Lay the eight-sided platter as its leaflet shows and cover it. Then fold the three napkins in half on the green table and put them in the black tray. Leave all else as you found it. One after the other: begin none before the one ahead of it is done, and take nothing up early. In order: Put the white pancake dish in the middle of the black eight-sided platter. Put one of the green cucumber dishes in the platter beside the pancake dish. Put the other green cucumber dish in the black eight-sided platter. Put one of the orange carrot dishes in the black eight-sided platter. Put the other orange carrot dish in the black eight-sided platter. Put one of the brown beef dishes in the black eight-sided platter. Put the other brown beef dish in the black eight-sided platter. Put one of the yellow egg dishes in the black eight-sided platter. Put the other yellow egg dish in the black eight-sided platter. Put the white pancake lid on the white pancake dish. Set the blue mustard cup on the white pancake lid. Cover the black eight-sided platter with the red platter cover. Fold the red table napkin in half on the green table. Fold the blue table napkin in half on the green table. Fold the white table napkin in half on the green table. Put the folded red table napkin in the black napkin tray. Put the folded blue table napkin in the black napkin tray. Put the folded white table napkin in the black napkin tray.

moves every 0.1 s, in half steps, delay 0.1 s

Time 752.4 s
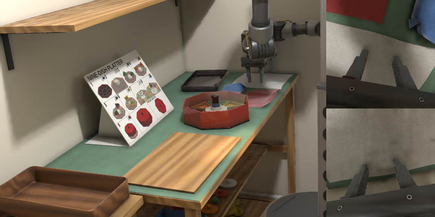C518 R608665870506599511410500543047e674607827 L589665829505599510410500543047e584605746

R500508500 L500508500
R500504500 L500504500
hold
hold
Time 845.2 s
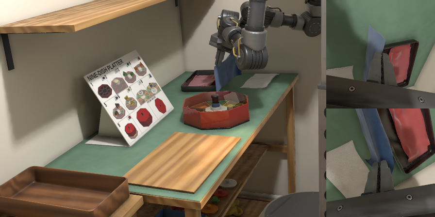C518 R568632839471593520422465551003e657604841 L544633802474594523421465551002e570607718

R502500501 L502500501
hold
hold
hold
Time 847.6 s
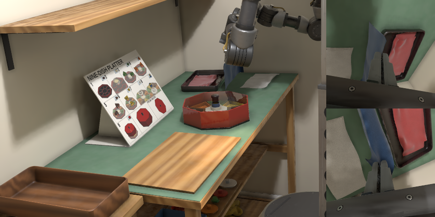C518 R574632855467593515415464538003e662607825 L556633815469592526415461536002e559604729

R520504555502486501500 L541500545507486501500
R518504545502488501500 L536500539506488499500
R512502533500492500500 L526500528503492500500
R507500521500494500500 L517500517503496500500
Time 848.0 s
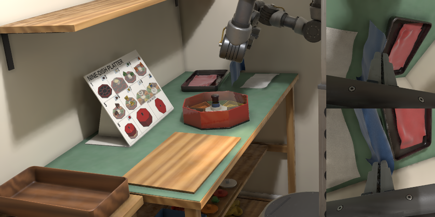C518 R578633866464593512412463529003e655607814 L564633824467590527412460525002e556601739

R504498511
hold
hold
hold
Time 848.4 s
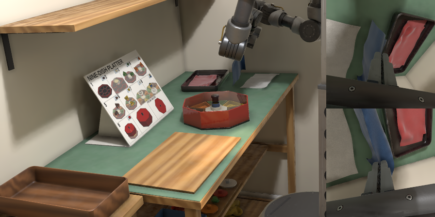C518 R579633869464593511411463527003e652606812 L567633827466590528411460523002e556600742

hold
hold
hold
hold
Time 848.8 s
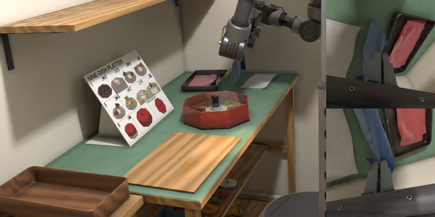C518 R579633869464593511411463527003e653606813 L567633827466590528411460523002e556600742

R500504500 L500504500
R500518500e500518500 L500516500e499516502
R500534500e500534500 L499532502e500534503
R500540500e502544501 L500540500e502544501
R500532500e502536501 L500532500e500536503
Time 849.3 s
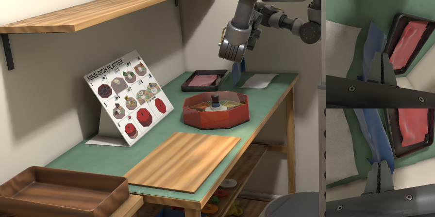C518 R579637869464593511411463527003e653610812 L567637827466590528411460523002e556604742

R500518500e500520500 L500518500e499520502
Le499506502
hold
hold
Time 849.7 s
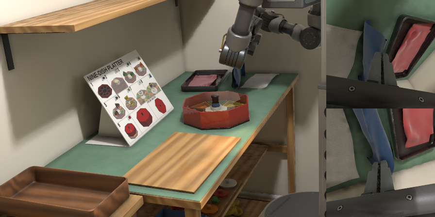C518 R579641869464593511411463527003e653615812 L567641827466590528411460523002e556608742

hold
hold
hold
hold
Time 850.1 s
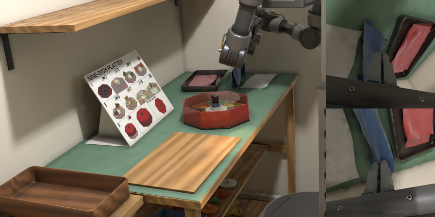C518 R579641869464593511411463527003e653614812 L567641827466590528411460523002e556608742

hold
hold
hold
R497502500 L497502500500498500500
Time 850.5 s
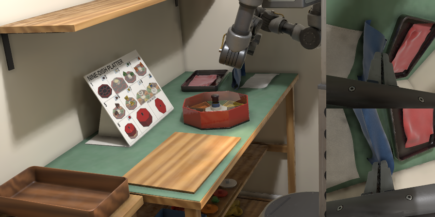C518 R579641869464593511411463527003e653614812 L567641827466590528411460523002e556608742

R494504501 L493504502498498499500
R488508503500500497500 L489508504497500497500
R482512506499500494500 L485514506497500495500
R478516508499500494500 L479518507495500493500
